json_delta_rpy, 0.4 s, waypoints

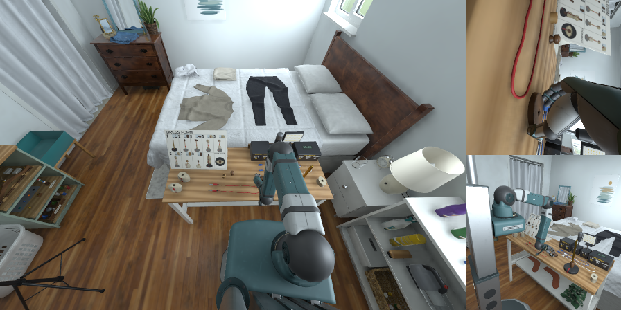R 527 33 16, 57 -44 -70, 66 75 6, 53, tips 15 12 124, 22 82 125, 4 79 125. Base. Head 7 55. Camera 12 182 1019, 58 7 -81, 12 -99 0

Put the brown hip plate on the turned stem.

{"arm": {"position": {"x": 0.7, "y": -2.6, "z": 26.1}, "rotation": {"roll": 2.0, "pitch": 2.8, "yaw": -1.9}, "grip": 0.40, "thumb": {"thumb_x": 1.2, "thumb_y": 5.1, "thumb_z": 0.4}, "index": {"index_x": -0.3, "index_y": -5.4, "index_z": -0.5}, "middle": {"middle_x": 0.0, "middle_y": -0.1, "middle_z": 0.1}}, "base": {"forward": -0.1, "left": 0.0, "turn_left": 0.0}}
